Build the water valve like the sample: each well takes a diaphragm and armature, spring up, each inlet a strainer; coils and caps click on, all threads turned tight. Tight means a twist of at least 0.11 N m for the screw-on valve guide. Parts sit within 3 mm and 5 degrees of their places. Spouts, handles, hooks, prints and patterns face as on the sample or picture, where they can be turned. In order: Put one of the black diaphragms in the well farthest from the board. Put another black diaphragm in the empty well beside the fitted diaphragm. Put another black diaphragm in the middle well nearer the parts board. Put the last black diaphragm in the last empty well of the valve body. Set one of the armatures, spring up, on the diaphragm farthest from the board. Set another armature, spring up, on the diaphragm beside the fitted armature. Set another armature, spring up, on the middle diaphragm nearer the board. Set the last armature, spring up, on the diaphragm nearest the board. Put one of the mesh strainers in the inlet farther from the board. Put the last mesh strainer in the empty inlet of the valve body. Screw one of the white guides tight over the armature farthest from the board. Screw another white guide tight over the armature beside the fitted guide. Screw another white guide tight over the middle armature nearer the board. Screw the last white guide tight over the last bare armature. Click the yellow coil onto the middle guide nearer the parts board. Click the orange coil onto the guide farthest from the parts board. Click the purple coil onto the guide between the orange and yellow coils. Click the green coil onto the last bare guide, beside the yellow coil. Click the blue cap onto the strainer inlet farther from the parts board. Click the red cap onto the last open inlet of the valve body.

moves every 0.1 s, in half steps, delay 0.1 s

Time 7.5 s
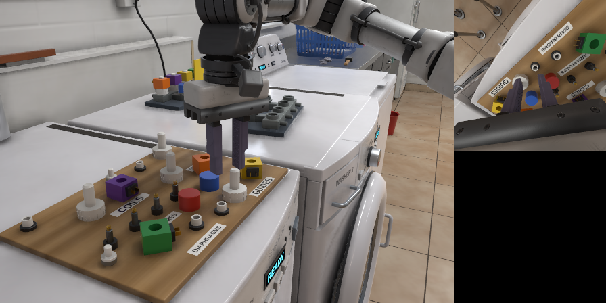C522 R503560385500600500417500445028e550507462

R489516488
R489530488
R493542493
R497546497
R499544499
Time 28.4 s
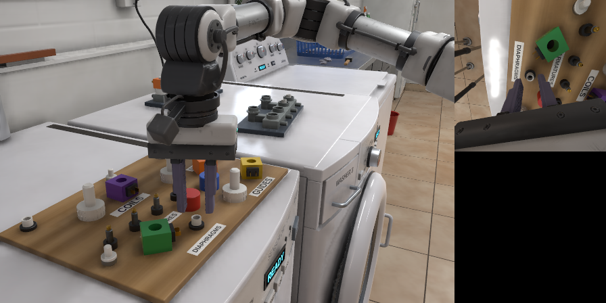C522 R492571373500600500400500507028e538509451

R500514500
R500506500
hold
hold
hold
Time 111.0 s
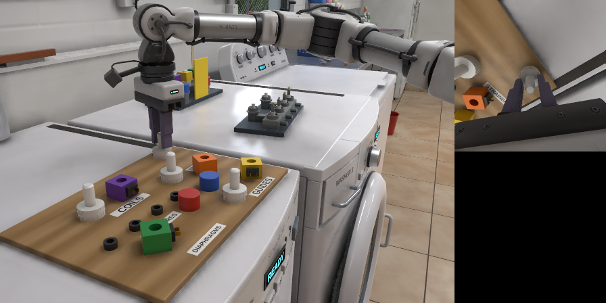C522 R469570440500600500435500576019e554520469

hold
hold
hold
R500484500500490500500
R501466501500482500500
R505444509500474500500
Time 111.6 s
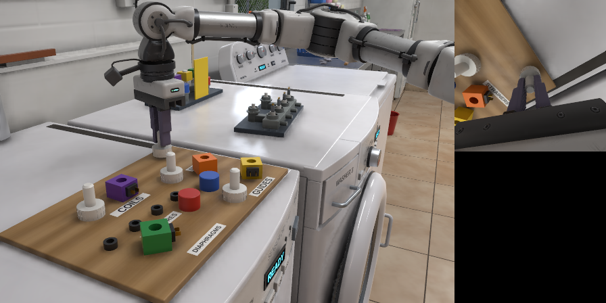C522 R469568440500600500431500573015e554520469

R515432519500470500500
R526430533500468500500
R538438546500466500500
R549450561499466499500
R559462574499468499500e566482532
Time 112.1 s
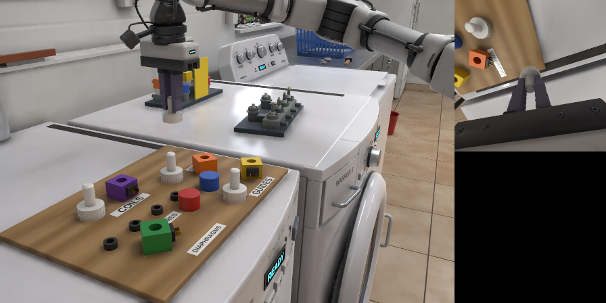C522 R475552448499600500414499551015e559512471

R567476583499468499500e575478533
R570486586500466500500e581488534
R571494587500466500500e580502532
R571500587499468499500e576510528
R571502587499468499500
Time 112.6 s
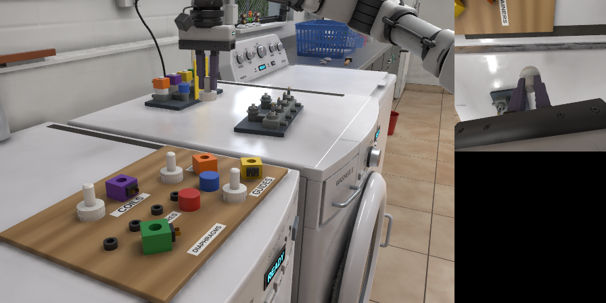C522 R492548469499600500403499523015e578510480

R571500587500466500500e573494516
R571498587501466499500e575482509
R571498587501468499500e568490508
R571502587500468500500
R570502588500466500500
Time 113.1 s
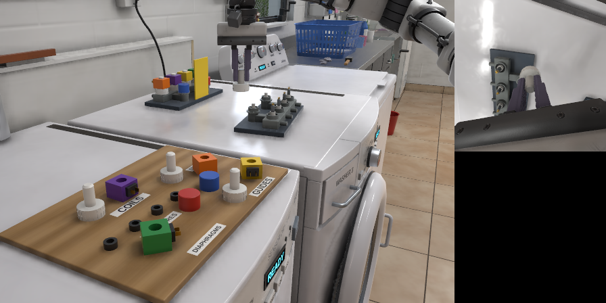C522 R511548492500600500400500494015e597509484

R570500588500466500500
R571500587500466500500e551494499
R572500588500468500500e547482494
R571500587501468499500
R570500586501466499500
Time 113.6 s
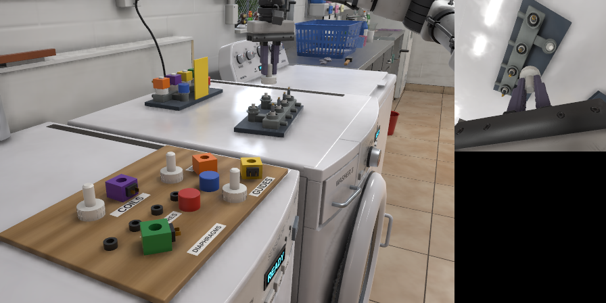C522 R529548515499600499406499465015e611509484

R566502581501466499500
R556504568500466500500
R542506551500468500500
R523514528500472500500
R508520512501480499500
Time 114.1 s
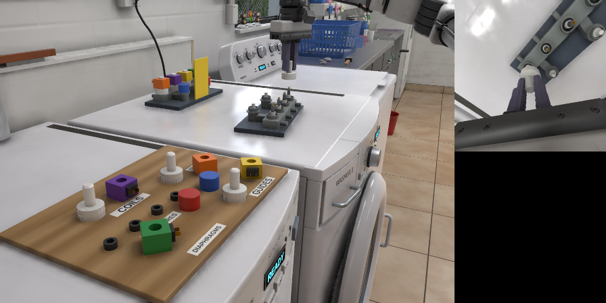C522 R543549532500600500420499440015e617511484

R501516501501488499500
R500506500500496500500
hold
hold
R497512500
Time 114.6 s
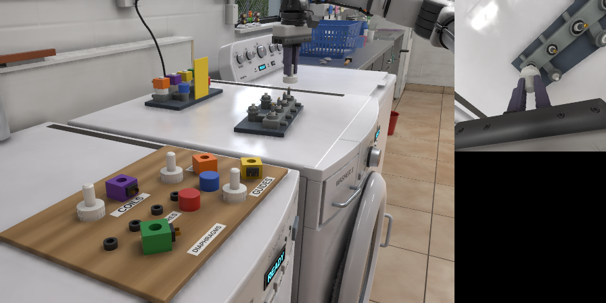C522 R544551533500600500425500434015e618513485

R497526500
R497538500
R500542500
R501536499
R500526500
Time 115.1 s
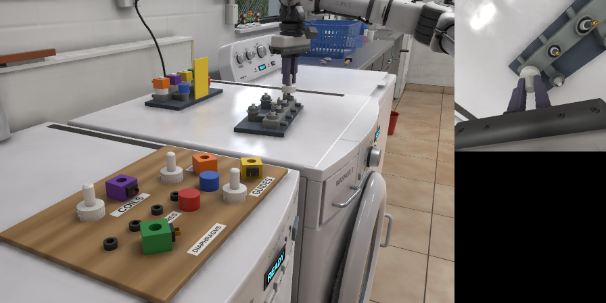C522 R543559533500600500425500434015e618516485

R500518500
R500514500
R500508500
R500502500
hold
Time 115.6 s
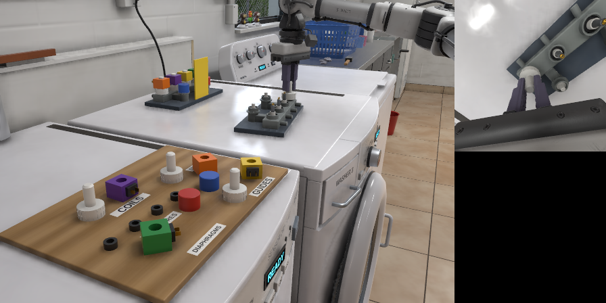C522 R543563533500600500425500434015e619519486

hold
R500502500500524500500
R500502500500550500500
R500502500500578500500
R500502500500598500500
R500502500501608499500
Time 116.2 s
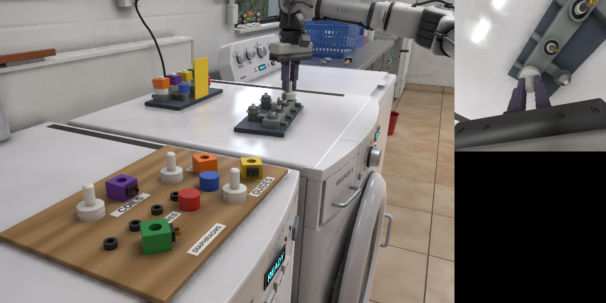C522 R543563533500600500412500453015e620518486

R500502500501610499500
R500502500501610499500
R500502500501612499500
R500502500501612499500
R500502500501610499500
